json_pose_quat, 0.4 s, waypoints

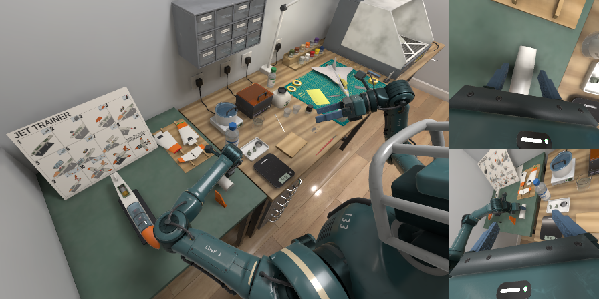R 430 -145 1109, 48 70 -53, 56 -71 -43, 110. L 524 182 814, 29 10 -95, 31 -95 0, 61. Base. Camera 91 378 1582, 55 -28 -78, -42 -91 2
{"right": {"position": [0.430, -0.145, 1.109], "rotation": [0.329, -0.854, -0.189, -0.357], "gripper": 0.110}, "left": {"position": [0.524, 0.182, 0.814], "rotation": [0.026, -0.976, -0.154, -0.150], "gripper": 0.061}, "base": [0.000, 0.000, 0.000]}

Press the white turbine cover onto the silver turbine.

{"right": {"position": [0.429, -0.145, 1.109]}, "left": {"position": [0.529, 0.182, 0.796], "rotation": [0.028, -0.977, -0.154, -0.148]}}
